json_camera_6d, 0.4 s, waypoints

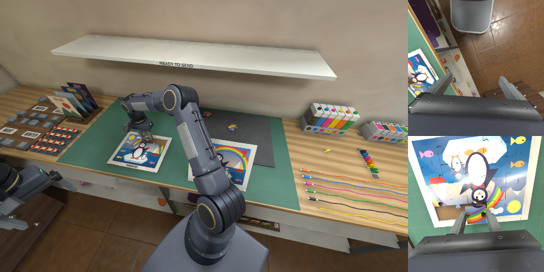R -319 2 835, 0 66 75, -98 -16 14, 45. L -425 188 412, 0 66 75, -60 60 -53, 110. Base. Head -53 49. Camera 675, 0 -66 -75
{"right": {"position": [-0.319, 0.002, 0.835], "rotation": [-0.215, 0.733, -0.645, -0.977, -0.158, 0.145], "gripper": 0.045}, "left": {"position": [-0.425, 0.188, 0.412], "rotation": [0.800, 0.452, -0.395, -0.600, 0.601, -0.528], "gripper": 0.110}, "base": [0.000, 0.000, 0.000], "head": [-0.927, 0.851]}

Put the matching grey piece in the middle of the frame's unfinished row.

{"right": {"position": [-0.325, 0.004, 0.837], "rotation": [-0.199, 0.735, -0.649, -0.980, -0.151, 0.129], "gripper": 0.035}, "left": {"position": [-0.424, 0.188, 0.412], "rotation": [0.800, 0.453, -0.394, -0.600, 0.602, -0.527], "gripper": 0.110}, "base": [0.000, 0.000, 0.001], "head": [-0.927, 0.851]}
